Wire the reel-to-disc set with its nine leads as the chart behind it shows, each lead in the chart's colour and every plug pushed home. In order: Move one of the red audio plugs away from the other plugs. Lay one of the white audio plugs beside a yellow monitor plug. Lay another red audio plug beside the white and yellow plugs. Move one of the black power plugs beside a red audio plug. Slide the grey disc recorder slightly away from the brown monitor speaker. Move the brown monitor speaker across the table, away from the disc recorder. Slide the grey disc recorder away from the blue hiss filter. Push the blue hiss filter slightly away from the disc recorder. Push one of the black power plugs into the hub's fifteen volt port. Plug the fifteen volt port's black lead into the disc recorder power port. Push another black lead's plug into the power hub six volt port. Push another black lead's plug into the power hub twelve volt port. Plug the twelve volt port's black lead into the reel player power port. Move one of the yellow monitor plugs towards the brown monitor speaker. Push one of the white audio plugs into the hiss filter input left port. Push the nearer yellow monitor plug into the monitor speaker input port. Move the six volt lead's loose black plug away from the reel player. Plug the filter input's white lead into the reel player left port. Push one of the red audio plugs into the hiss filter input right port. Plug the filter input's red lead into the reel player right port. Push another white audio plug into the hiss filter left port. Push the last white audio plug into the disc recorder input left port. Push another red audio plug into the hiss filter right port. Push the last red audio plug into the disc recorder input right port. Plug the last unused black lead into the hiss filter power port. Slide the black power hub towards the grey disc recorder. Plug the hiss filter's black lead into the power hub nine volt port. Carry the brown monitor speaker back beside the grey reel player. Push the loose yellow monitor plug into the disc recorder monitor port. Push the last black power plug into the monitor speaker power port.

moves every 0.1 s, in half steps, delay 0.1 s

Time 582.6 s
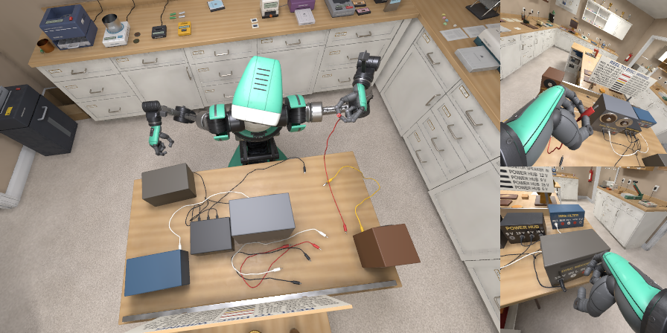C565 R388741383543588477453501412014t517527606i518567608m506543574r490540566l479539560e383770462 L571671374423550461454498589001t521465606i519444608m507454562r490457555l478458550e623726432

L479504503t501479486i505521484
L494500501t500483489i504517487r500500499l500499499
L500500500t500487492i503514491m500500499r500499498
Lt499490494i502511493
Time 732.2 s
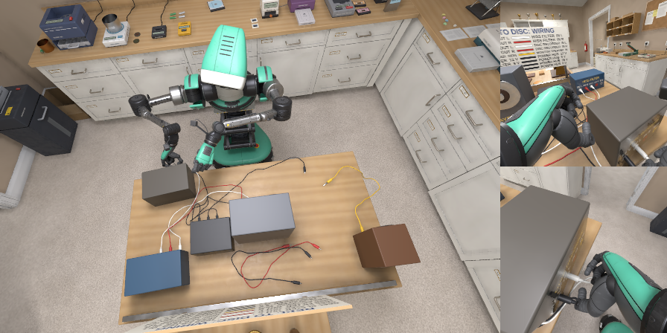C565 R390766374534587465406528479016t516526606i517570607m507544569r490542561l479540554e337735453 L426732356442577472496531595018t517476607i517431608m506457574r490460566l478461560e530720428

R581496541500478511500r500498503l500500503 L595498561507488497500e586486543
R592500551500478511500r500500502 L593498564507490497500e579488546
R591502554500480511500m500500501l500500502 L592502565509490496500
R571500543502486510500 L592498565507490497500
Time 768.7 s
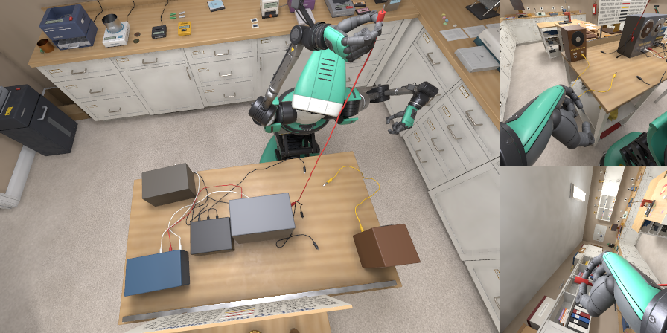C565 R572580367584448486484500401001t517535606i519557607m506545562r490544556l478542551e507684396 L660741410443582503505500600017t517476607i517431608m506457574r490460566l478461560e680765487

R565504489500498504500t502516492i503485490
R564504492502498504500t503518490i504483488
R564504492502496504500t503522486i504480486
R566506491t504524484i505478484
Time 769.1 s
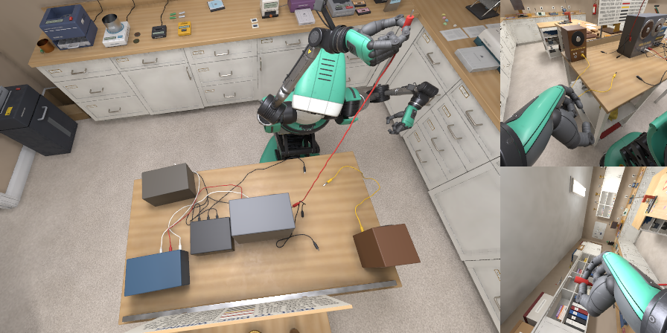C565 R584581365586450487485500401001t517535606i519557607m506545562r490544556l478542551e514683397 L660741410443582503505500600017t517476607i517431608m506457574r490460566l478461560e680765487

R565506489499498503500t503525483i505477483e540490526
R561504489500498504500e534486533
R543502494e528488529
R530500498e522494521
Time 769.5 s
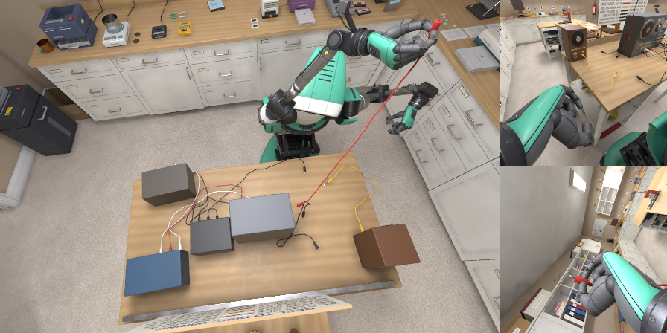C565 R599582362588453489488500401000t517536606i519557608m506545562r490544556l478542551e524681404 L660741410443582503505500600017t517476607i517431608m506457574r490460566l478461560e680765487

R514502496
L500498500
hold
hold
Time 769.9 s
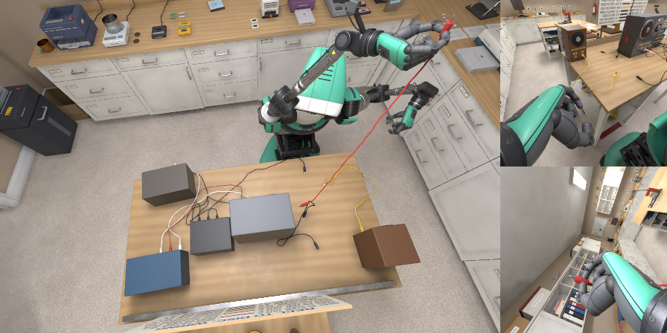C565 R602583362588453489487500401000t517536606i519557608m506545562r490544556l478542551e526681405 L660741410443582503505500600017t517476607i517431608m506457574r490460566l478461560e680765487

hold
hold
hold
hold
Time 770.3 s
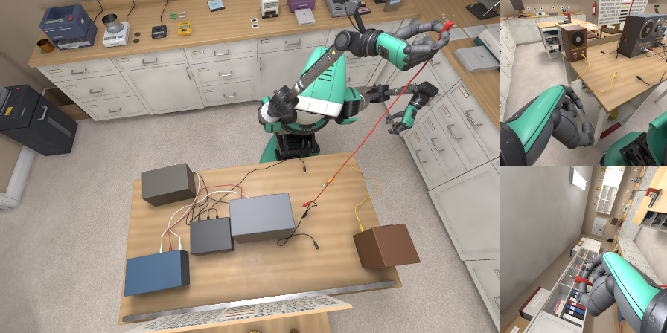C565 R602583362588453489487500401000t517536606i519557608m506545562r490544556l478542551e526681405 L660741410443582503505500600017t517476607i517431608m506457574r490460566l478461560e680765487

hold
hold
hold
hold
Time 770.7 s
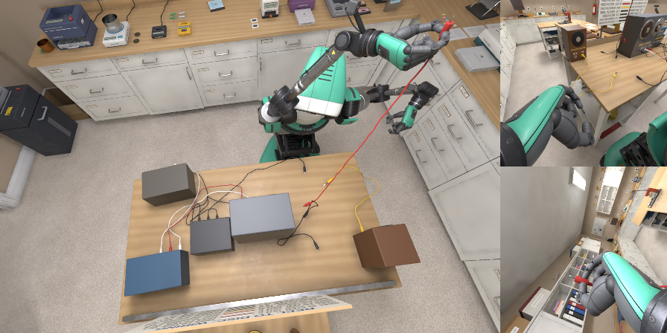C565 R602583362588453489487500401000t517536606i519557608m506545562r490544556l478542551e526681405 L660741410443582503505500600017t517476607i517431608m506457574r490460566l478461560e680765487

hold
hold
hold
hold
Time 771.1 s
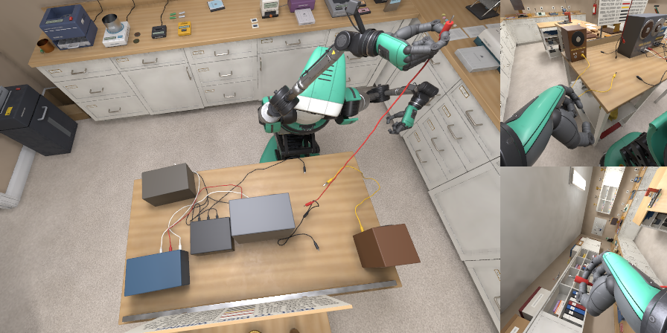C565 R602583362588453489487500401000t517536606i519557608m506545562r490544556l478542551e526681405 L660741410443582503505500600017t517476607i517431608m506457574r490460566l478461560e680765487

hold
hold
hold
hold
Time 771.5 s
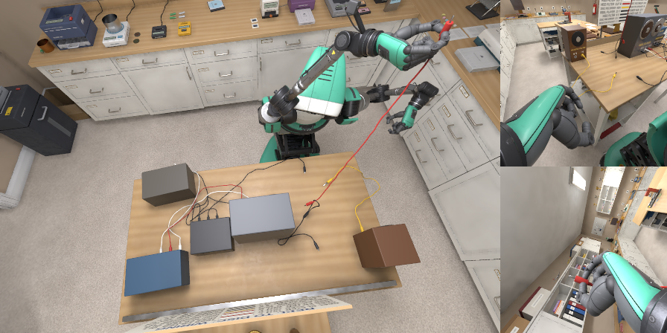C565 R602583362588453489487500401000t517536606i519557608m506545562r490544556l478542551e526681405 L660741410443582503505500600017t517476607i517431608m506457574r490460566l478461560e680765487

hold
hold
hold
hold
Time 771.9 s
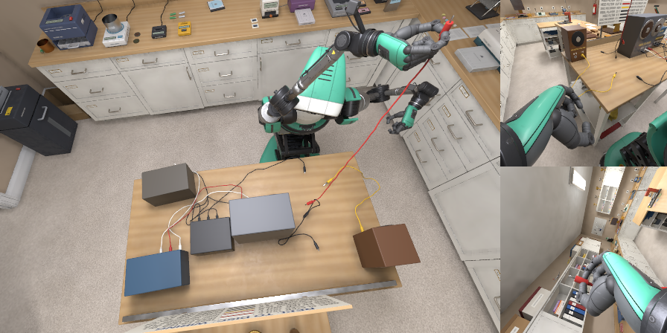C565 R602583362588453489487500401000t517536606i519557608m506545562r490544556l478542551e526681405 L660741410443582503505500600017t517476607i517431608m506457574r490460566l478461560e680765487

hold
hold
hold
hold
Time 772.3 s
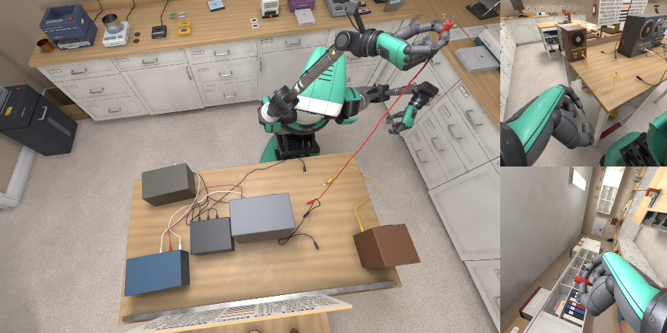C565 R602583362588453489487500401000t517536606i519557608m506545562r490544556l478542551e526681405 L660741410443582503505500600017t517476607i517431608m506457574r490460566l478461560e680765487

hold
hold
hold
hold
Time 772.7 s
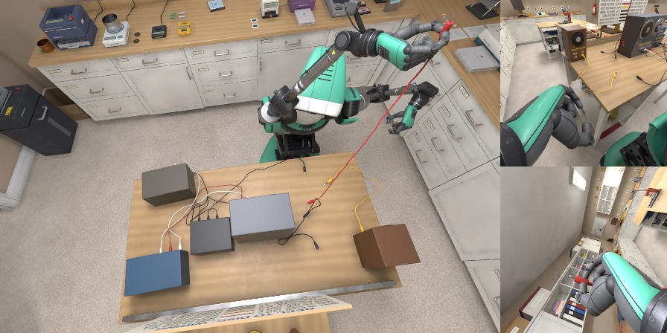C565 R602583362588453489487500401000t517536606i519557608m506545562r490544556l478542551e526681405 L660741410443582503505500600017t517476607i517431608m506457574r490460566l478461560e680765487

hold
hold
hold
hold
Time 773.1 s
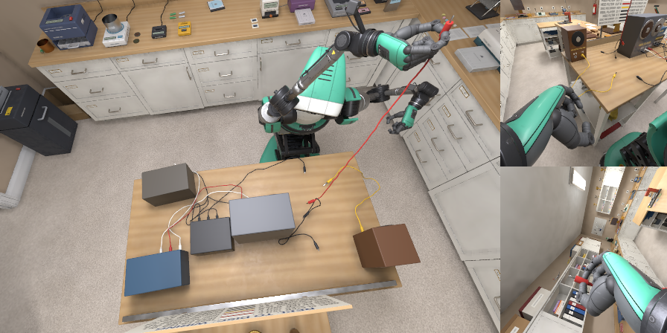C565 R602583362588453489487500401000t517536606i519557608m506545562r490544556l478542551e526681405 L660741410443582503505500600017t517476607i517431608m506457574r490460566l478461560e680765487

R499498503
R500486509e509492500 L499488503e492468526
R500468515e517480499 L498470505498500501500e482424554
R499450518498500501500e519464505 L499452507e481392565
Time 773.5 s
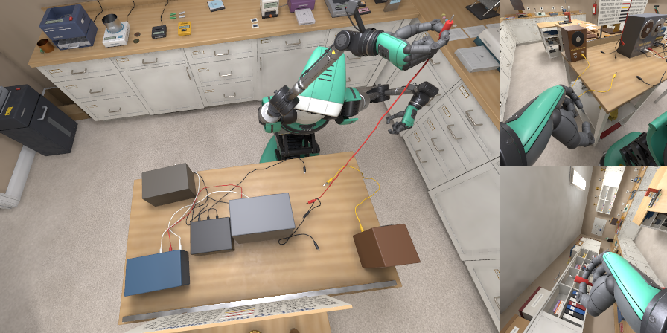C565 R602581362588453489487500401000t517536606i519557608m506545562r490544556l478542551e528679405 L660739410443582503505500600017t517476607i517431608m506457574r490460566l478461560e678758492

R499442512e525454517 L499444507e485388555
R501444502e525450528 L499444503e490396542
R503454492e519456518 L499454498e494410531
R502460490e511462504 L500460496e494420527
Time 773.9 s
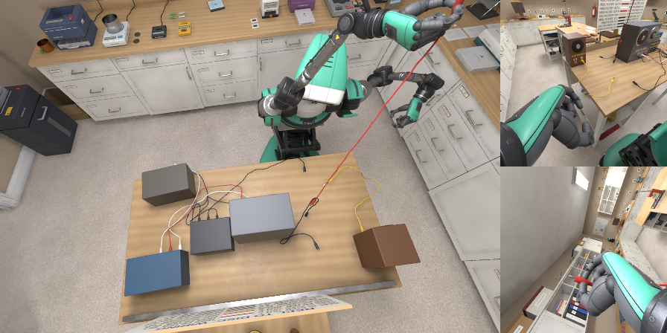C565 R601569365588453490487499401000t517536606i519557608m506545562r490544556l478542551e532669410 L660728411443582502505501600017t517476607i517431608m506457574r490460566l478461560e676737501

R501464487502500499500e510466498 L500462496e495420524
R501472488e510474483 L498470496501500502500e495420524
R501488487502500499500t503523484i505478483e510492474 L499486498e492436521
R501500488t503519488i504481487m500500499r499500499l500501499e509504481 L499498498e494466511
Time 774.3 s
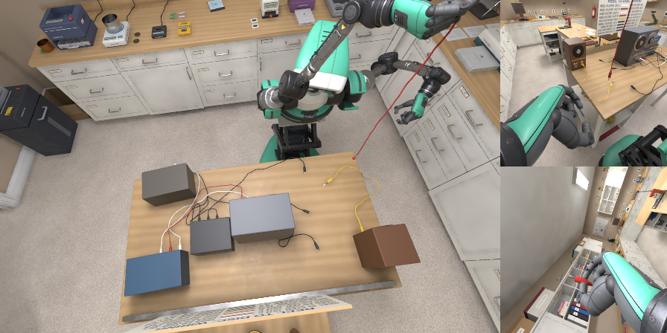C565 R602563364588453489488499401000t517536606i519557608m506545562r490544556l478542551e534664409 L660721410443582503505500600017t517476607i517431608m506457574r490460566l478461560e676724505

R502506490t502515491i503485490m500501498r499501498
Rt502511494i503488493m500501499 L501498497500500500500
Rr500500499
R498496505500500500500m500499501r500499501l500500501 L499498503
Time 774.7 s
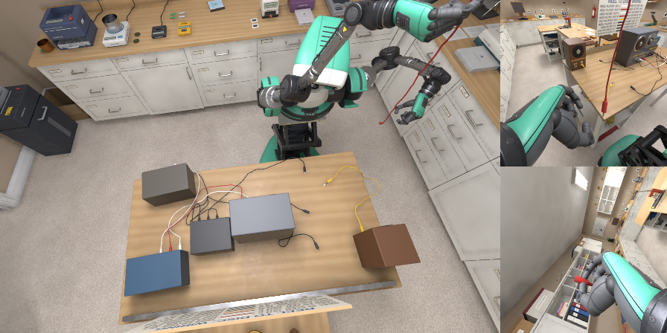C565 R602563361588453489487500401001t518536606i518557608m506546561r489544554l478543550e535665406 L660721410442582503506500600017t517476607i517431608m506457574r490460566l478461560e675720506

hold
hold
hold
hold
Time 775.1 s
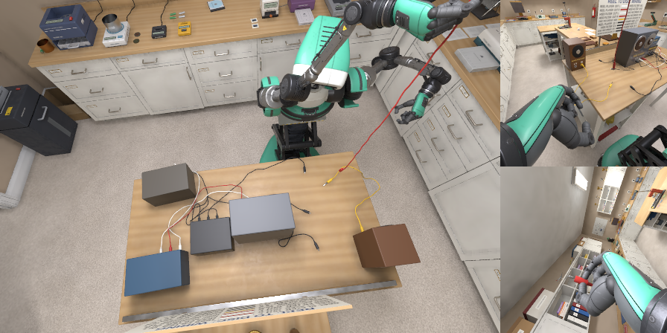C565 R602563362588453489487500401000t518535606i518557608m506545561r490543556l477543551e535665406 L660721410442582503505500600017t517476607i517431608m506457574r490460566l478461560e675720506

hold
hold
hold
hold
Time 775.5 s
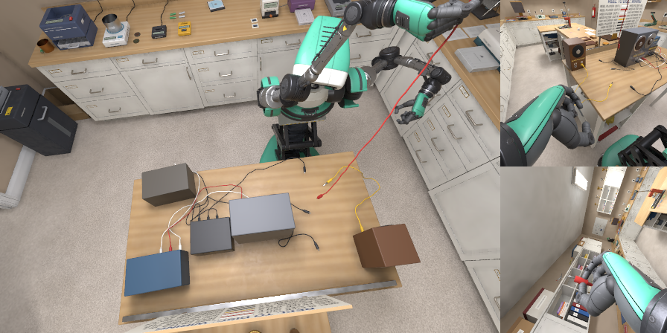C565 R602563362588453489487500401001t518535606i518557608m506545561r490543556l477543551e535665406 L660721410442582503505500600017t517476607i517431608m506457574r490460566l478461560e675720506

hold
hold
hold
hold
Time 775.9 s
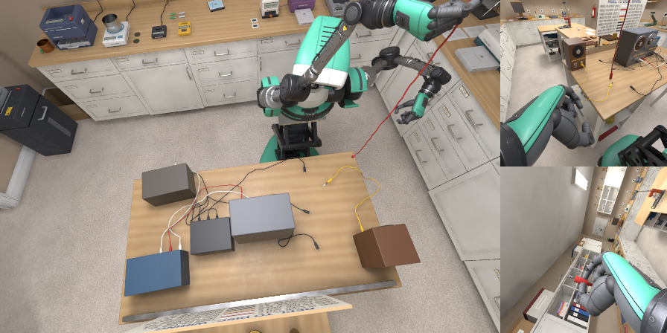C565 R602563362588453489487500401001t518535606i518557608m506545561r490543556l477543551e535665406 L660721410442582503505500600017t517476607i517431608m506457574r490460566l478461560e675720506

hold
hold
hold
hold
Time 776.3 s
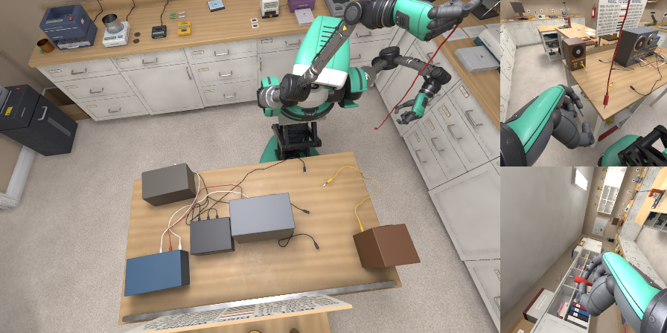C565 R602563362588453489487500401001t518535606i518557608m506545561r490543556l477543551e535665406 L660721410442582503505500600017t517476607i517431608m506457574r490460566l478461560e675720506

hold
hold
hold
hold
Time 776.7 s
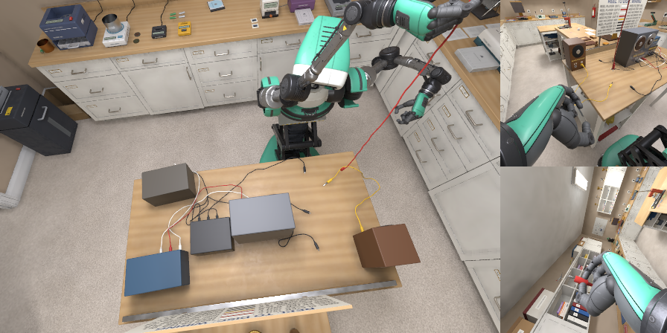C565 R602563362588453489487500401001t518535606i518557608m506545561r490543556l477543551e535665406 L660721410442582503505500600017t517476607i517431608m506457574r490460566l478461560e675720506

hold
hold
hold
hold
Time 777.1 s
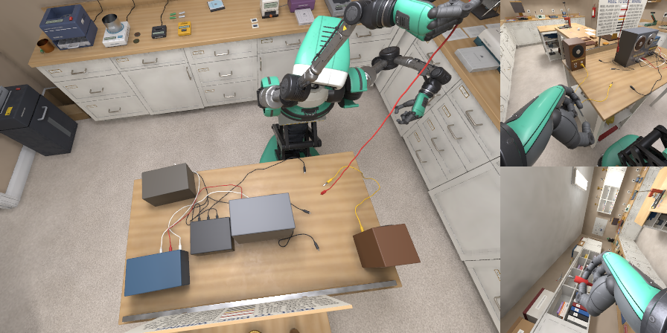C565 R602563362588453489487500401001t518535606i518557608m506545561r490543556l477543551e535665406 L660721410442582503505500600017t517476607i517431608m506457574r490460566l478461560e675720506

hold
hold
hold
hold
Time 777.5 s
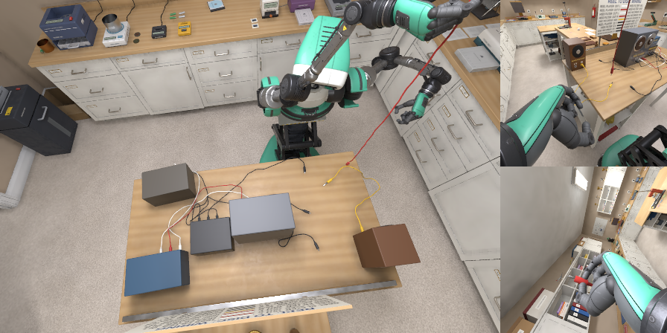C565 R602563362588453489487500401001t518535606i518557608m506545561r490543556l477543551e535665406 L660721410442582503505500600017t517476607i517431608m506457574r490460566l478461560e675720506

hold
hold
hold
hold
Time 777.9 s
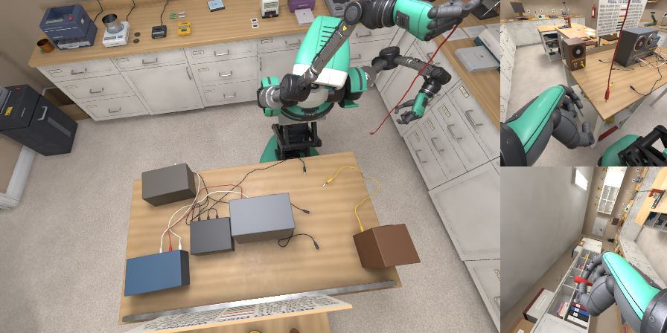C565 R602563362588453489487500401001t518535606i518557608m506545561r490543556l477543551e535665406 L660721410442582503505500600017t517476607i517431608m506457574r490460566l478461560e675720506

hold
hold
hold
hold
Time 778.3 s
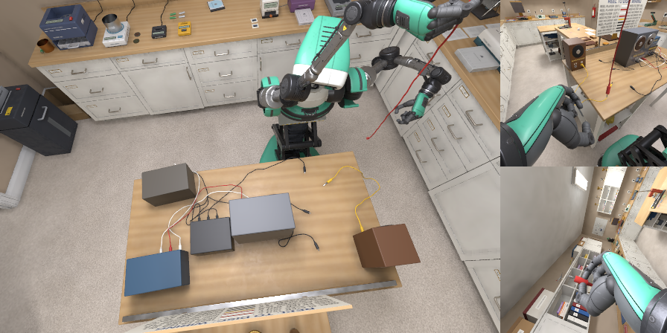C565 R602563362588453489487500401001t518535606i518557608m506545561r490543556l477543551e535665406 L660721410442582503505500600017t517476607i517431608m506457574r490460566l478461560e675720506

hold
hold
hold
hold
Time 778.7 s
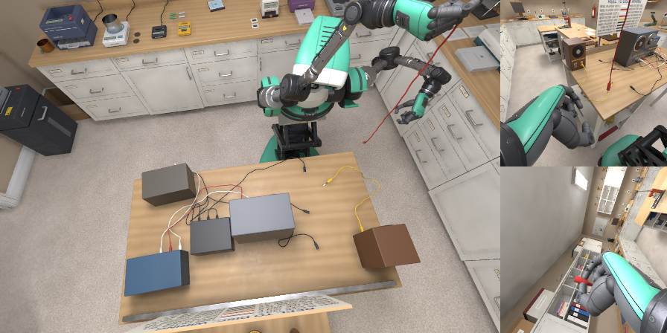C565 R602563362588453489487500401001t518535606i518557608m506545561r490543556l477543551e535665406 L660721410442582503505500600017t517476607i517431608m506457574r490460566l478461560e675720506

hold
hold
hold
hold
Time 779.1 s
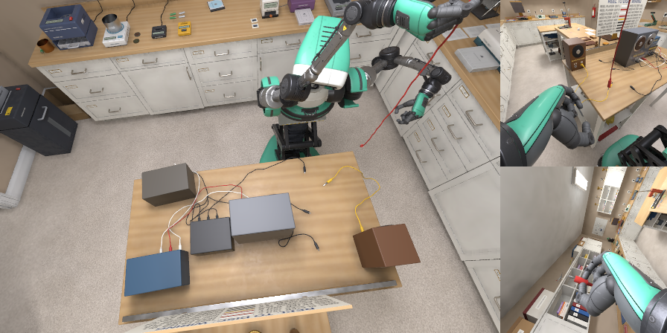C565 R602563362588453489487500401001t518535606i518557608m506545561r490543556l477543551e535665406 L660721410442582503505500600017t517476607i517431608m506457574r490460566l478461560e675720506

hold
hold
hold
hold
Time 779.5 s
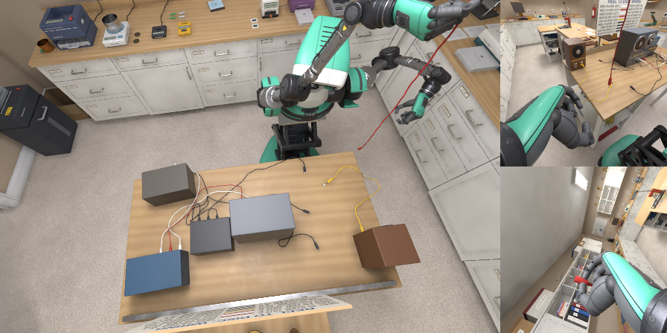C565 R602563362588453489487500401001t518535606i518557608m506545561r490543556l477543551e535665406 L660721410442582503505500600017t517476607i517431608m506457574r490460566l478461560e675720506

Rt500512493m500500501l501499500
hold
hold
hold
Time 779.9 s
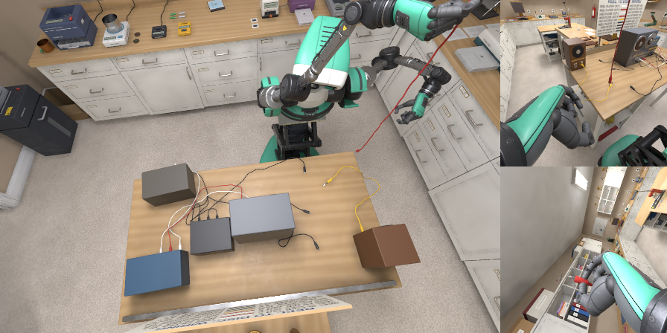C565 R602563362588453489487500401001t517535606i518557608m506545562r490543556l478542551e535665406 L660721410442582503505500600017t517476607i517431608m506457574r490460566l478461560e675720506

hold
hold
hold
hold
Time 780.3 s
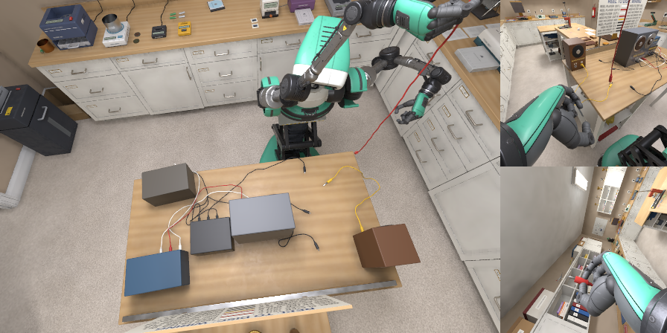C565 R602563362588453489487500401000t517536606i518557608m506545562r490543556l478542551e535665406 L660721410442582503505500600017t517476607i517431608m506457574r490460566l478461560e675720506

hold
hold
hold
hold
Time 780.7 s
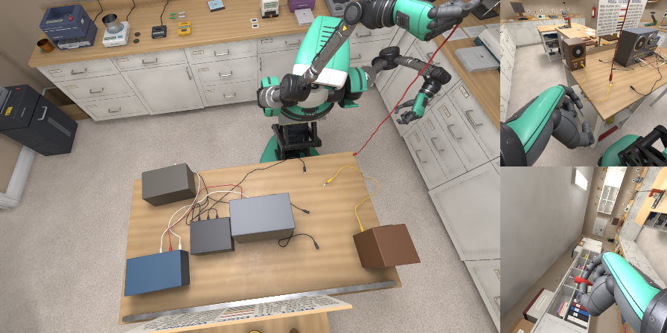C565 R602563362588453489487500401000t517536606i518557608m506545562r490543556l478542551e535665406 L660721410442582503505500600017t517476607i517431608m506457574r490460566l478461560e675720506

hold
hold
hold
hold
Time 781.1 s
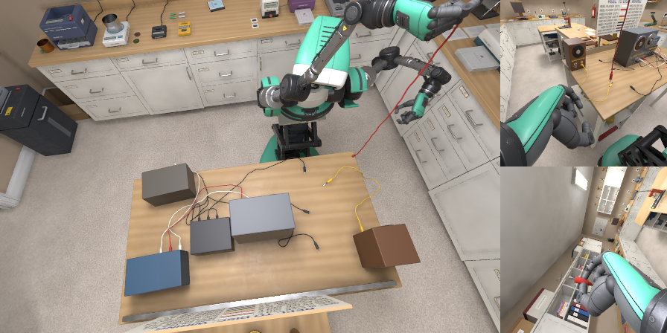C565 R602563362588453489487500401000t517536606i518557608m506545562r490543556l478542551e535665406 L660721410442582503505500600017t517476607i517431608m506457574r490460566l478461560e675720506

hold
hold
hold
hold
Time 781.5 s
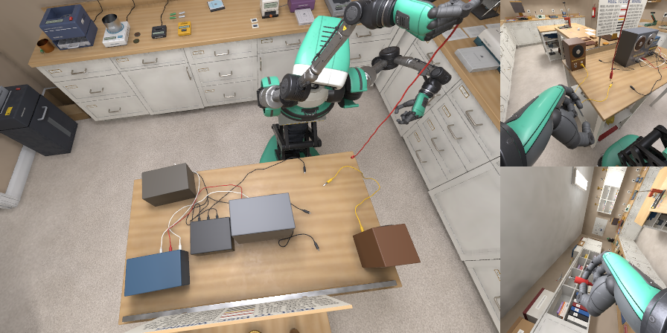C565 R602563362588453489487500401000t517536606i518557608m506545562r490543556l478542551e535665406 L660721410442582503505500600017t517476607i517431608m506457574r490460566l478461560e675720506

hold
hold
hold
hold
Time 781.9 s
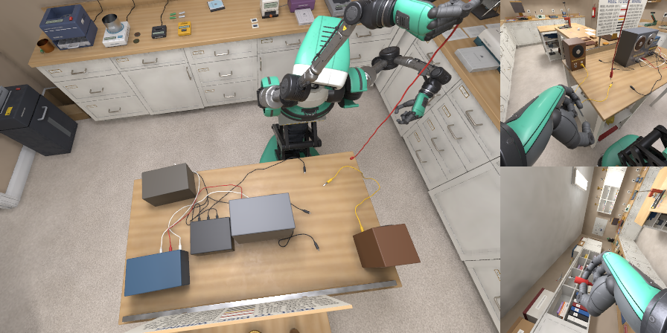C565 R602563362588453489487500401000t517536606i519557608m506545562r490543556l478542551e535665406 L660721410442582503505500600017t517476607i517431608m506457574r490460566l478461560e675720506

hold
hold
hold
hold
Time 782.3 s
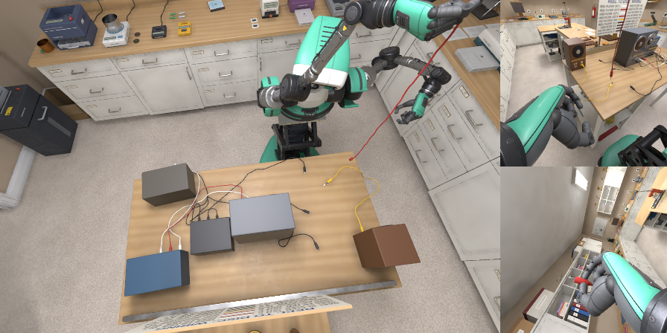C565 R602563362588453489487500401000t517536606i519557608m506545562r490543556l478542551e535665406 L660721410442582503505500600017t517476607i517431608m506457574r490460566l478461560e675720506

hold
hold
hold
Rt503512494
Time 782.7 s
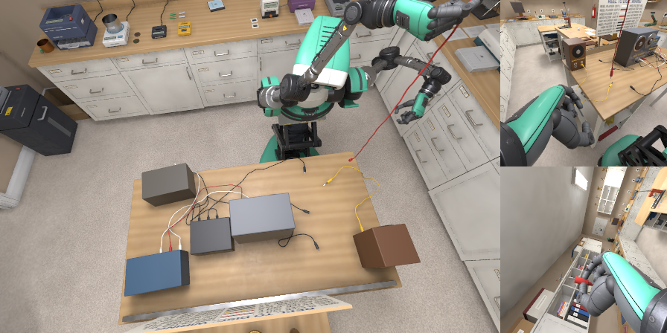C565 R602563362588453489487500401000t517536606i519557608m506545562r490543556l478542551e535665406 L660721410442582503505500600017t517476607i517431608m506457574r490460566l478461560e675720506

hold
hold
hold
hold
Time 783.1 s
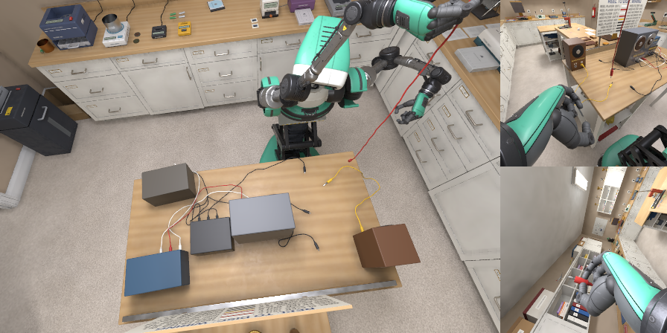C565 R602563362588453489487500401000t517536606i519557608m506545562r490543556l478542551e535665406 L660721410442582503505500600017t517476607i517431608m506457574r490460566l478461560e675720506

hold
hold
hold
hold
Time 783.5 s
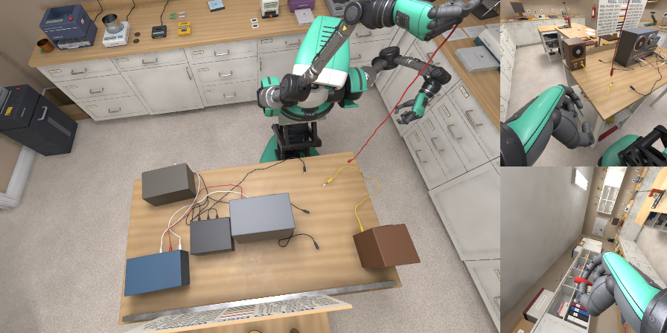C565 R602563362588453489487500401000t518536606i518557608m506545562r490543556l478542551e535665406 L660721410442582503505500600017t517476607i517431608m506457574r490460566l478461560e675720506

hold
hold
hold
hold
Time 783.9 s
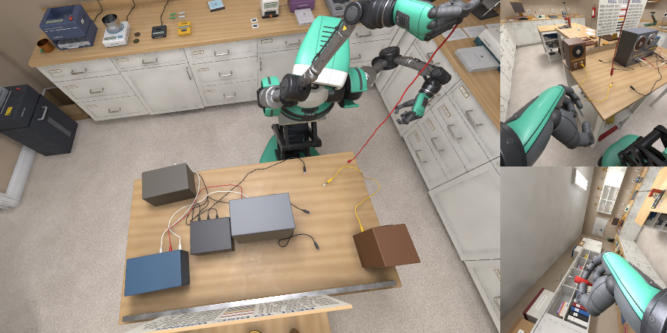C565 R602563362588453489487500401000t518535606i518557608m506545562r490543556l478542551e535665406 L660721410442582503505500600017t517476607i517431608m506457574r490460566l478461560e675720506

hold
hold
hold
hold
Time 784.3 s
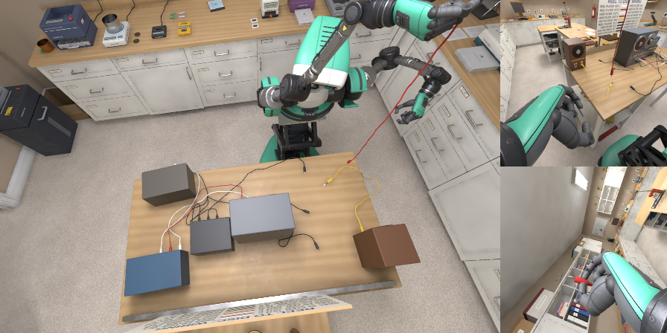C565 R602563362588453489487500401001t518535606i518557608m506545562r490543556l478542551e535665406 L660721410442582503505500600017t517476607i517431608m506457574r490460566l478461560e675720506

hold
hold
hold
R508504503501498502500 L505500502499494498500
R519510505501496502500 L513500505501488497500
